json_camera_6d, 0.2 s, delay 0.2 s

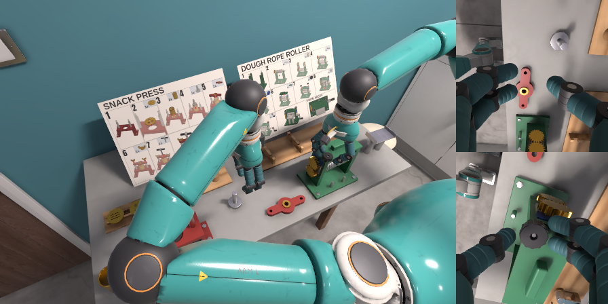R 291 10 716, 4 65 76, -71 -51 48, 31, tips 0 -25 146, 12 24 146, -12 24 147. L 43 65 610, 5 66 75, -41 -67 62, 28, tips 0 23 145, 12 -22 147, -12 -22 147. Base. Camera 726, -5 -65 -75
{"right": {"position": [0.291, 0.010, 0.716], "rotation": [-0.703, 0.557, -0.443, -0.710, -0.513, 0.482], "gripper": 0.031, "thumb": [0.000, -0.025, 0.146], "index": [0.012, 0.024, 0.146], "middle": [-0.012, 0.024, 0.147]}, "left": {"position": [0.043, 0.065, 0.610], "rotation": [-0.909, 0.340, -0.241, -0.414, -0.666, 0.621], "gripper": 0.028, "thumb": [0.000, 0.023, 0.145], "index": [0.012, -0.022, 0.147], "middle": [-0.012, -0.022, 0.147]}, "base": [0.000, 0.000, 0.000]}

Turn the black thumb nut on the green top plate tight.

{"right": {"position": [0.292, 0.008, 0.718], "rotation": [0.108, 0.754, -0.648, -0.993, 0.112, -0.034], "gripper": 0.031, "thumb": [0.000, -0.025, 0.146], "index": [0.012, 0.024, 0.146], "middle": [-0.012, 0.024, 0.147]}, "left": {"position": [0.043, 0.065, 0.610], "rotation": [-0.909, 0.340, -0.241, -0.414, -0.666, 0.621], "gripper": 0.028, "thumb": [0.000, 0.024, 0.145], "index": [0.012, -0.022, 0.147], "middle": [-0.012, -0.022, 0.147]}, "base": [0.000, 0.000, 0.000]}
